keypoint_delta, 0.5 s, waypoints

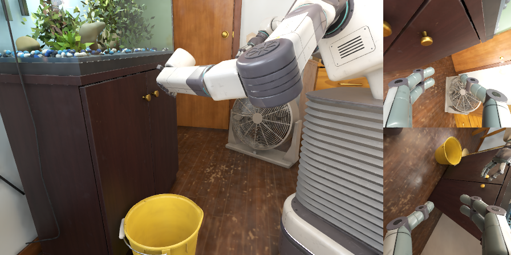R 250 94 1156, -58 76 -28, -68 -64 -35, 50, tips 0 -34 146, 12 33 147, -12 33 147. L -68 159 972, -14 44 89, 43 -78 45, 49, tips 0 34 146, 12 -32 146, -12 -32 146. Camera 852, 0 34 94, 100 1 0

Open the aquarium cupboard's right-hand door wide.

R506556518441461471466424487t500500500i500500500m500500500 L545558517392407477428440503t500501500i500499500m500499500
